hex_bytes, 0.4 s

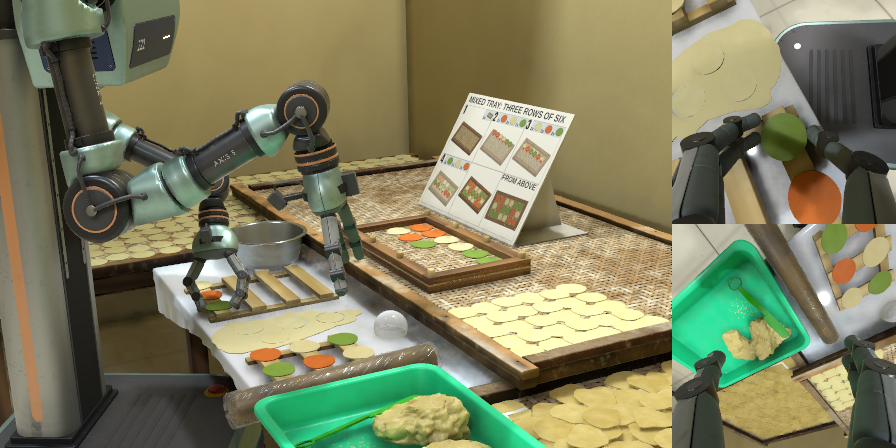R -5 424 1286, 20 98 -2, 11 0 99, 126, tips 0 -75 146, 12 74 147, -12 74 147. L -254 624 1714, 4 86 -50, -99 11 10, 49, tips 0 33 145, 12 -33 146, -12 -33 146. Base. Camera 653, -1 27 96, 100 5 0

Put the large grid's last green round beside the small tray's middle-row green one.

8008008008008008000008008008008008008008008008008287F27B9800800800C0E8007BE7F38008257FC8008247F8800800800
